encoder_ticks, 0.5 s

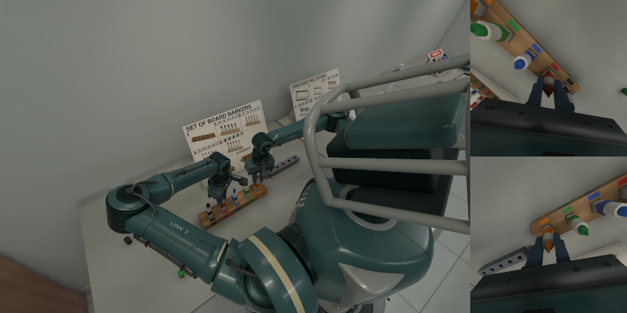R joints 87 26 -96 106 -95 84 94, 407 -57 105, 0 0 -100, 23 97 0, 21. L joints 102 35 -114 112 93 -71 -72, 404 122 104, 0 0 -100, -54 84 0, 21. Torso joints 389. Base. Camera -17 331 811, 59 -38 -71, -54 -84 0
3037,2345,957,3254,971,3002,3112,21,3204,2444,756,3323,3106,1240,1226,21,389,0,0,2048

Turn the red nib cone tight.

3026,2347,969,3253,963,3011,3798,19,3198,2444,762,3324,3099,1233,501,19,389,0,0,2048
